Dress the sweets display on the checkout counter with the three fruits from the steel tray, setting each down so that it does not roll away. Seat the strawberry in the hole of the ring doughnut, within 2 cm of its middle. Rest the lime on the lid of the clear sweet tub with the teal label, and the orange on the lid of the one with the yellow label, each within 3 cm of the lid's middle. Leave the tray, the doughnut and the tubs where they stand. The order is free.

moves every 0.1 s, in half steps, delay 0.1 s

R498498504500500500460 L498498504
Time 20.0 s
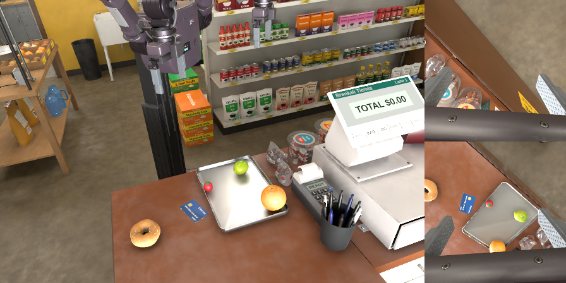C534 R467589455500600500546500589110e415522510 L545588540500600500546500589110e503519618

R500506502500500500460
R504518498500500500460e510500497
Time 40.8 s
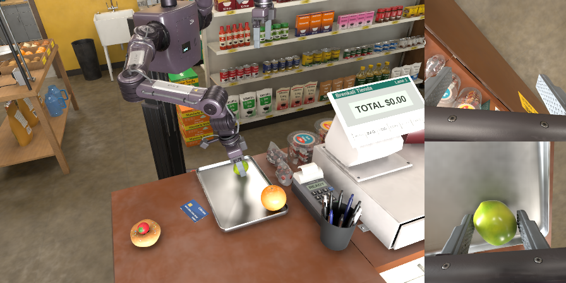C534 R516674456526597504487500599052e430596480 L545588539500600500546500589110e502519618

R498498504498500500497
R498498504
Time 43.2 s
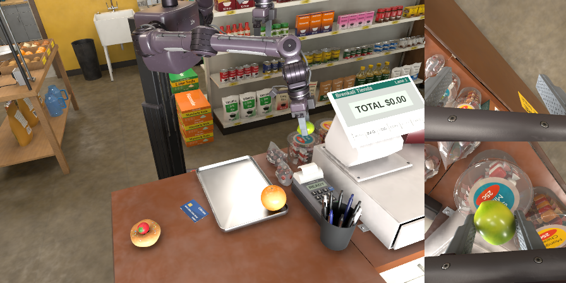C534 R575647471524597490538500593048e490574510 L545588540500600500546500589110e502519618

hold
hold
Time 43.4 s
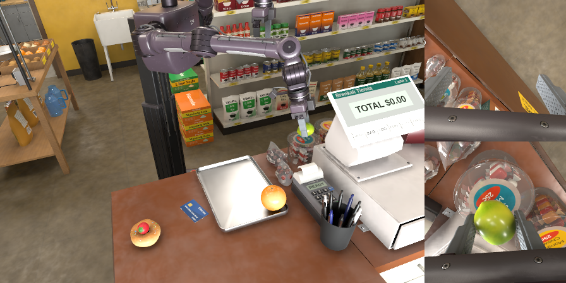C534 R574648470524597490538500592048e490575511 L545588539500600500546500589110e502519618

hold
hold
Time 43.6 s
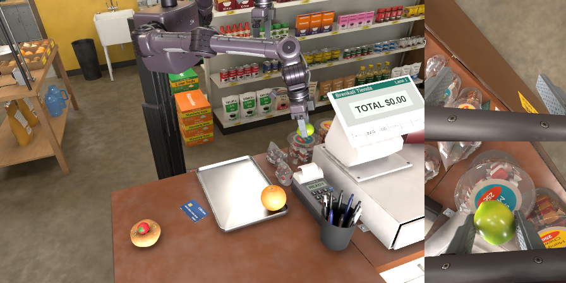C534 R574648470524597490538500592048e490575510 L545588539500600500546500589110e502519618

R493506507
R491514507
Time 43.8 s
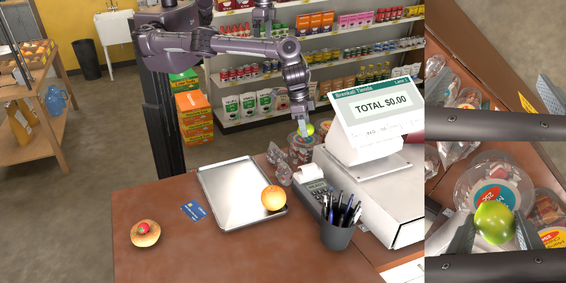C534 R575648470524597490538500593048e490575511 L545588540500600500546500589110e502519618

R491516507
R493514507
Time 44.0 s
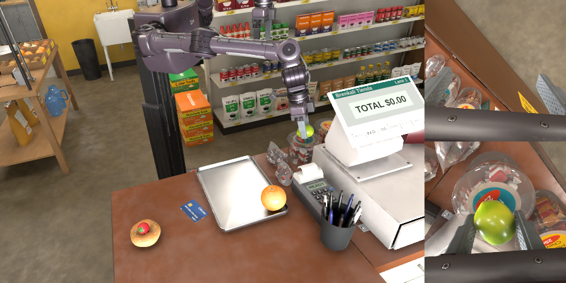C534 R574650471524597490538500593048e489575510 L545588540500600500546500589110e502519618

R493510507
R493506507500502500518
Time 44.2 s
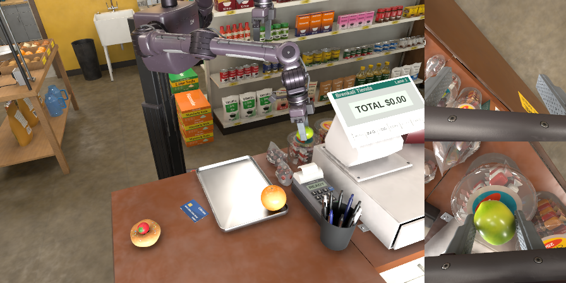C534 R574652471524597490538500592048e489576509 L545588539500600500546500589110e502519618

hold
hold
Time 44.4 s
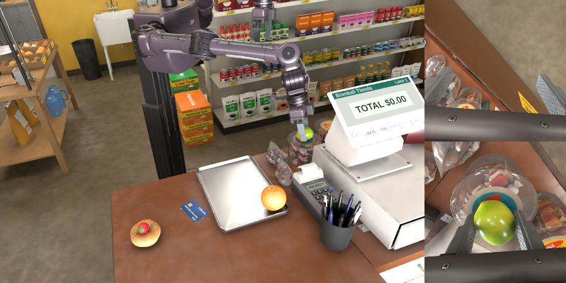C534 R574652471524597490539500592048e489577509 L545588540500600500546500589110e502519618

hold
hold
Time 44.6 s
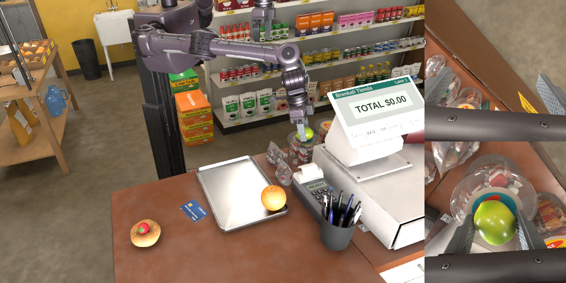C534 R574653471524597490539500592058e489577509 L545588540500600500546500589110e502519618

hold
hold
hold
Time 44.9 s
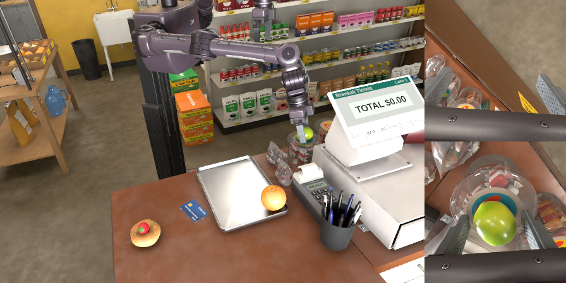C534 R574653471524597490539500592066e489577509 L545588539500600500546500589110e502519618

hold
R491484507
R487468507
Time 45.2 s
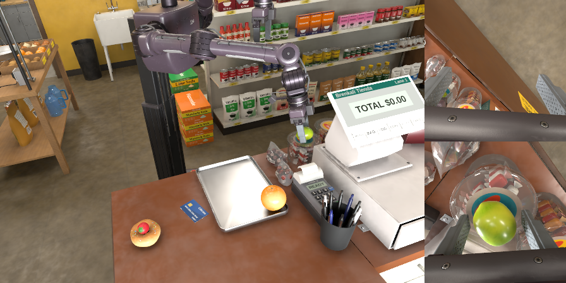C534 R574652471524597490539500592066e489577509 L545588540500600500546500589110e502519618

R477442509
R464424502498500498534
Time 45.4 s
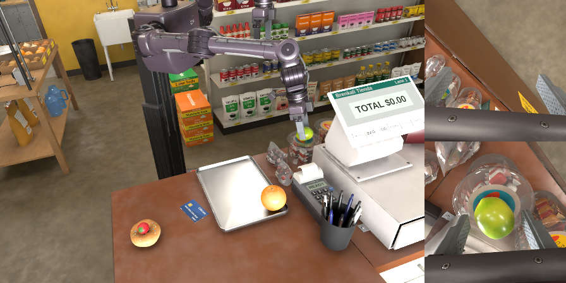C534 R573648471524597490539500592066e488575508 L545588539500600500546500589110e502519618

R445440476497502494500
R432470449495506490500
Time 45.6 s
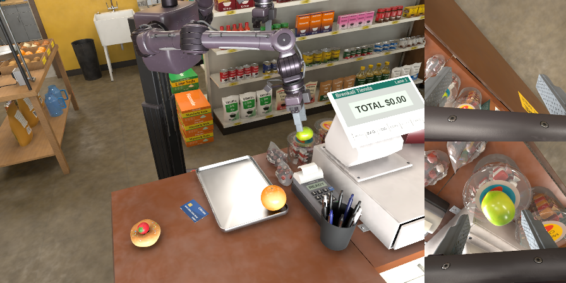C534 R569640470525596489539501592066e482569502 L545588540500600500546500589110e502519618

R428498429495508488500
R431514423495506488500e418510450
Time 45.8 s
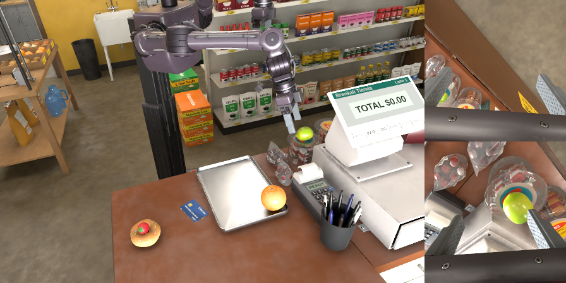C534 R561638463529595486541501591089e472567494 L545588540500600500546500589110e502519618

R433522423493506487500e421512458
R436520426493506487500
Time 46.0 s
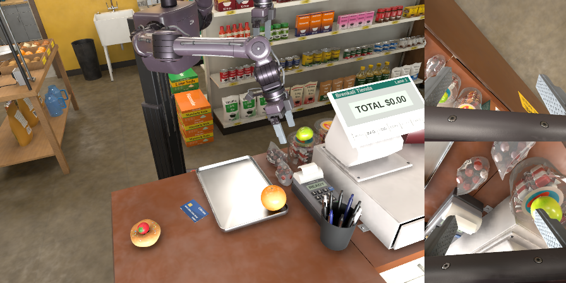C534 R554640454533593483544501590100e462568488 L545588539500600500546500589110e502519618

R432520427493508487500
R431520423493508487500
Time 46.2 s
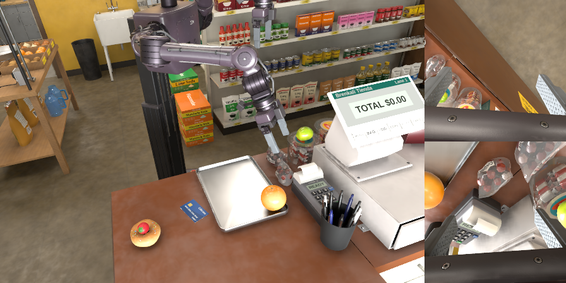C534 R547643445537591480546501589100e452570483 L545588539500600500546500589110e502519618

R431520423493508487500
R433522423493506489500
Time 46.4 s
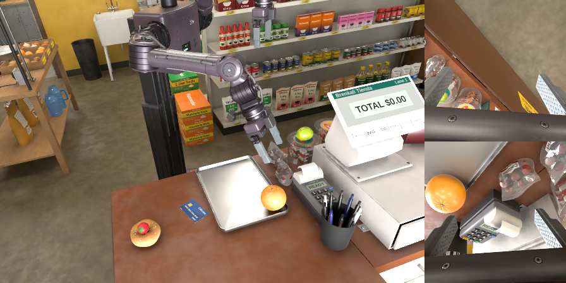C534 R539645436541588476549501587100e443573481 L545588540500600500546500589110e502519619

R440524426493506489500e453514495
R451524435495508488500
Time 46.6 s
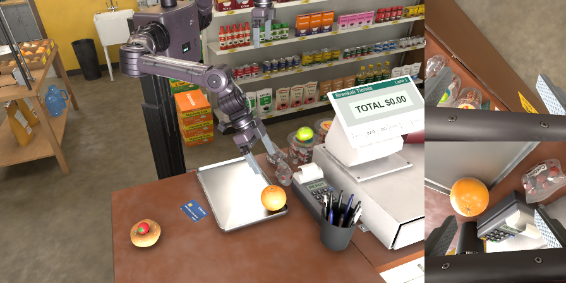C534 R532648427544586473551501586100e436576479 L545588539500600500546500589110e502519619

R477524458495506490500
R500522480495502494500
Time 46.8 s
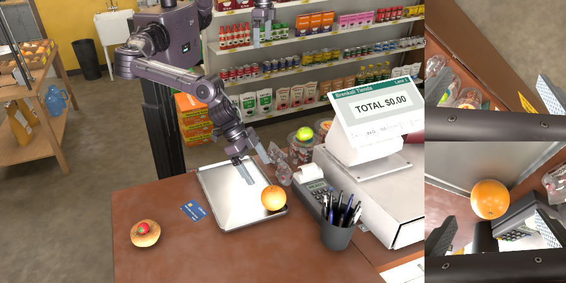C534 R527651420547583470553500585100e431577479 L545588539500600500546500589110e502519619

R506512495
hold
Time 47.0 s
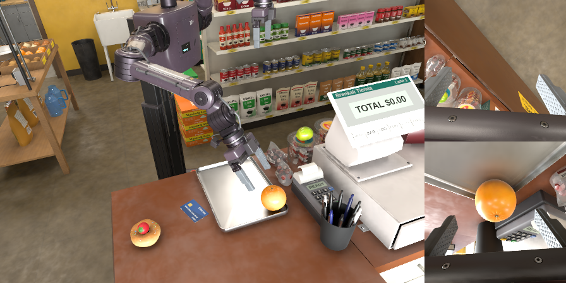C534 R528654418548582469554500584100e432578479 L545588539500600500546500589110e502519619

hold
hold
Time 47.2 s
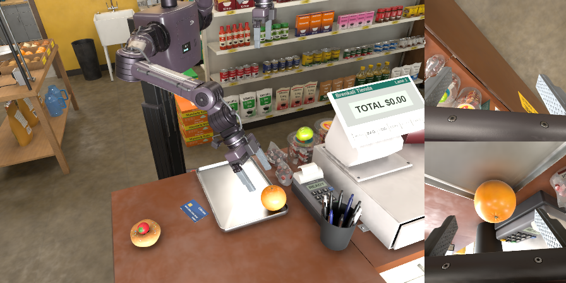C534 R528654419548582469554501584100e432579479 L545588540500600500546500589110e502519619

hold
hold
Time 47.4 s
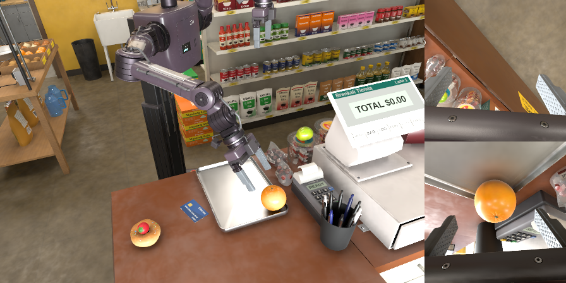C534 R528654419548582469554500584100e432579479 L545588540500600500546500589110e502519619

R508508497500500498497
R517522492
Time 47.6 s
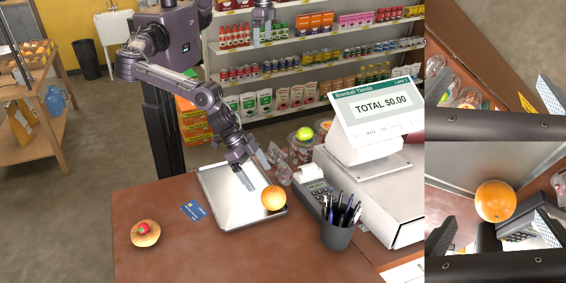C534 R528654418548582469554500584100e432579479 L545588539500600500546500589110e502519619

R529542485
R536554478500502500497
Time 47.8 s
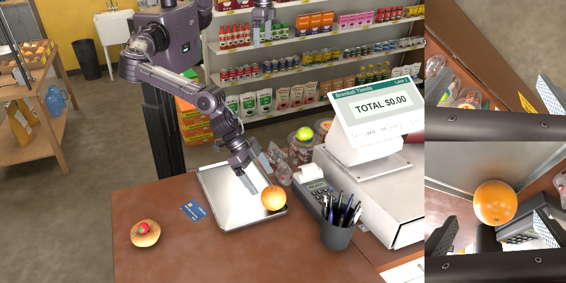C534 R531657417549582469554500584097e435580479 L545588540500600500546500589110e502519619

R532552480
R525540487500500500497
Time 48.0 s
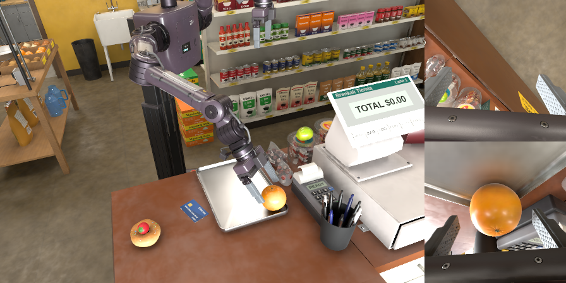C534 R535664414548582469554500584094e442583480 L545588539500600500546500589110e502519619

R515528492
R510518495498500500497
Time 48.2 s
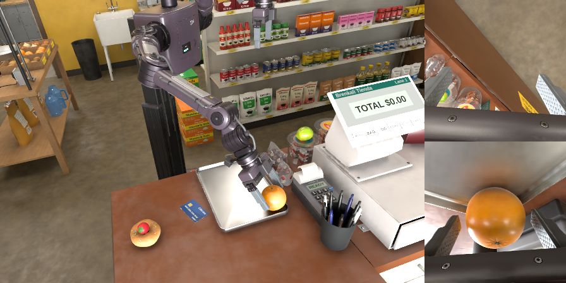C534 R538669412548582469554500584091e448586481 L545588539500600500546500589110e502519619

R504508500
R500500504500500500497
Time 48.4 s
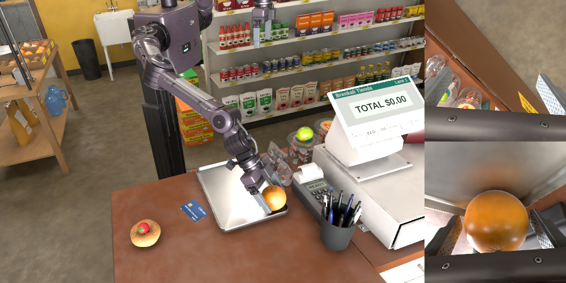C534 R539671411548582469554500584088e452588482 L545588539500600500546500589110e502519619

hold
R498496504500500500497
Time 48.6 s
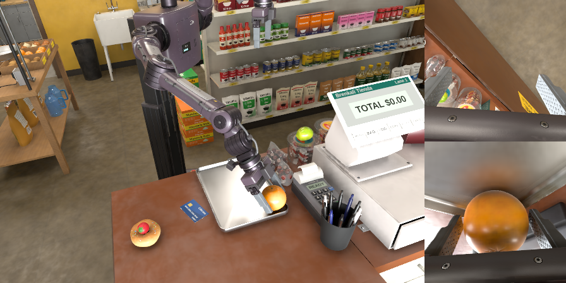C534 R539671411548582469554500584085e453589483 L545588540500600500546500589110e502519619

hold
R498498504498500500497
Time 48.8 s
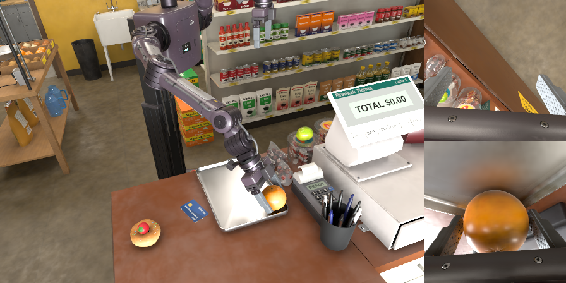C534 R539671411548582469554500584082e453589483 L545588539500600500546500589110e502519619

hold
R497498506500500500497
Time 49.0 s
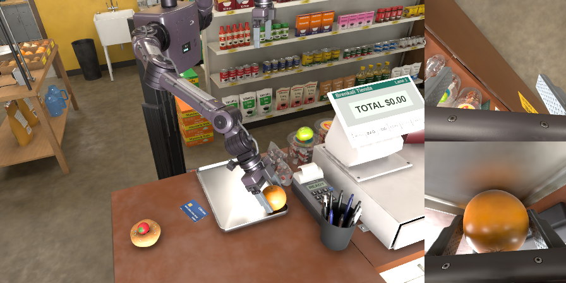C534 R539671411548582469554500584079e453589483 L545588539500600500546500589110e502519619

R496496504
R496496504500500500497
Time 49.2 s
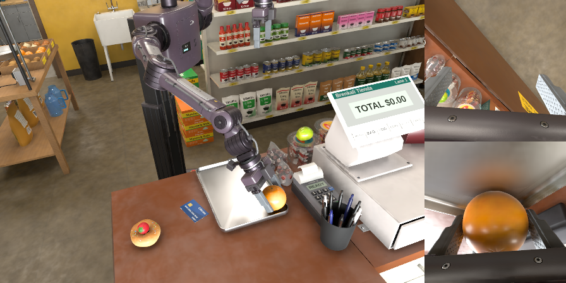C534 R539671411548582469554500584076e453589483 L545588540500600500546500589110e502519619

hold
R498496504500500500497
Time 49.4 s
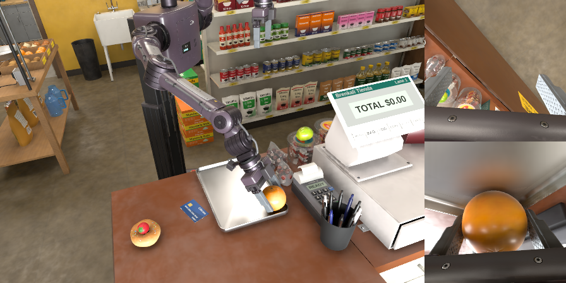C534 R539671411548582469554500584074e453589483 L545588539500600500546500589110e502519619

hold
hold
